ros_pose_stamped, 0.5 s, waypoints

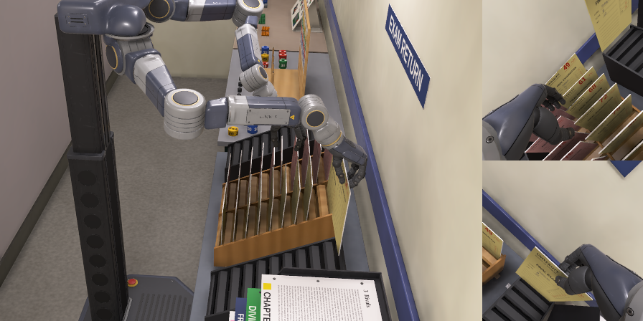R 655 -348 1176, 0 0 -100, 98 18 0, 0, tips 15 39 124, 21 53 125, 4 51 124, -12 48 122, -28 49 109. L 513 -21 1078, 2 -1 -100, -98 22 -2, 51, tips 15 -14 125, 21 -81 125, 4 -79 126, -13 -80 122, -29 -82 110. Base. Camera 422 -1627 2014, -3 85 -53, 100 5 3
right_pose: {position: {x: 0.6550, y: -0.3482, z: 1.1758}, orientation: {x: -0.641, y: -0.768, z: 0.000, w: 0.002}}
right_gripper: {position: 0.0000}
right_thumb: {thumb_x: 0.0155, thumb_y: 0.0390, thumb_z: 0.1240}
right_index: {index_x: 0.0213, index_y: 0.0529, index_z: 0.1255}
right_middle: {middle_x: 0.0036, middle_y: 0.0514, middle_z: 0.1242}
right_ring: {ring_x: -0.0123, ring_y: 0.0483, ring_z: 0.1219}
right_little: {little_x: -0.0279, little_y: 0.0492, little_z: 0.1088}
left_pose: {position: {x: 0.5130, y: -0.0206, z: 1.0783}, orientation: {x: -0.625, y: 0.781, z: -0.009, w: 0.004}}
left_gripper: {position: 0.0510}
left_thumb: {thumb_x: 0.0147, thumb_y: -0.0139, thumb_z: 0.1249}
left_index: {index_x: 0.0213, index_y: -0.0806, index_z: 0.1254}
left_middle: {middle_x: 0.0041, middle_y: -0.0792, middle_z: 0.1257}
left_ring: {ring_x: -0.0126, ring_y: -0.0803, ring_z: 0.1217}
left_little: {little_x: -0.0290, little_y: -0.0823, little_z: 0.1100}
base: {forward: 0.0000, left: 0.0000, turn_left: 0.000}

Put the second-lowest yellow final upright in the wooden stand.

right_pose: {position: {x: 0.6305, y: -0.2578, z: 1.1665}, orientation: {x: -0.641, y: -0.768, z: -0.004, w: 0.006}}
right_gripper: {position: 0.0004}
right_thumb: {thumb_x: 0.0161, thumb_y: 0.0485, thumb_z: 0.1205}
right_index: {index_x: 0.0206, index_y: 0.0459, index_z: 0.1227}
right_middle: {middle_x: 0.0037, middle_y: 0.0500, middle_z: 0.1234}
right_ring: {ring_x: -0.0128, ring_y: 0.0473, ring_z: 0.1218}
right_little: {little_x: -0.0278, little_y: 0.0492, little_z: 0.1088}
left_pose: {position: {x: 0.5129, y: 0.1065, z: 1.0941}, orientation: {x: -0.640, y: 0.768, z: -0.002, w: 0.000}}
left_gripper: {position: 0.0596}
left_thumb: {thumb_x: 0.0152, thumb_y: -0.0095, thumb_z: 0.1248}
left_index: {index_x: 0.0212, index_y: -0.0842, index_z: 0.1252}
left_middle: {middle_x: 0.0042, middle_y: -0.0847, middle_z: 0.1256}
left_ring: {ring_x: -0.0124, ring_y: -0.0853, ring_z: 0.1218}
left_little: {little_x: -0.0283, little_y: -0.0864, little_z: 0.1093}
base: {forward: 0.0001, left: 0.0000, turn_left: 0.000}
